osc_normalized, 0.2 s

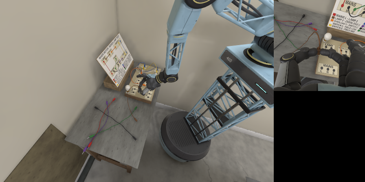R 606 -227 1007, 57 -34 -75, -40 -91 11, 6, tips 0 -18 157, 30 95 176, 0 11 160, -30 95 177. Base. Camera 820 333 1732, -20 -58 -79, -96 26 6

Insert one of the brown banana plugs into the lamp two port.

[-0.001, -0.228, -0.151, -0.091, -0.173, -0.046, 1.00, 0.000, 0.000, 0.000, 0.000, 0.000, 0.000, 0.000, 0.000, 0.000, 0.000, 0.000, 0.000, 0.000, 0.000, 0.000]
